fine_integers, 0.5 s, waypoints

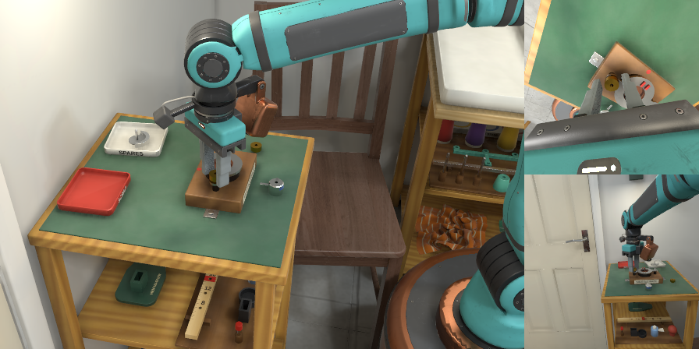R 682 62 906, 0 0 -100, 64 -76 0, 33. Camera 592 865 1523, 1 -79 -61, -100 -4 3
68159,6160,90650,29484,10767,-2,3328

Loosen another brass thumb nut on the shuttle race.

68044,6122,90616,26047,17522,-17,0
